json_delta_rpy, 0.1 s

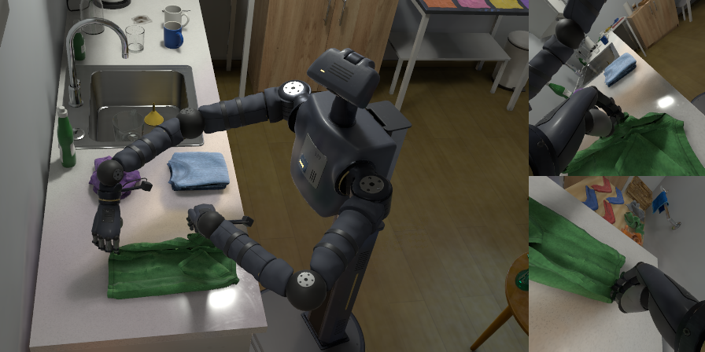R 681 -75 53, -3 -7 -100, 37 92 -7, 0, tips 18 48 121, 21 61 126, 4 49 122, -12 51 122, -27 53 109. L 426 -14 96, -4 -19 -98, 20 96 -19, 0, tips 14 -52 119, 22 -53 125, 4 -56 125, -12 -50 121, -28 -51 109. Base. Camera 917 1126 1434, -37 -65 -66, -91 41 11

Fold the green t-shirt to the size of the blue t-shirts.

{"right": {"position": {"x": 0.7, "y": 3.6, "z": -1.4}, "rotation": {"roll": -0.2, "pitch": 0.3, "yaw": -0.3}}, "left": {"position": {"x": 1.8, "y": 8.7, "z": -3.4}, "rotation": {"roll": -1.6, "pitch": 0.7, "yaw": 0.0}}}
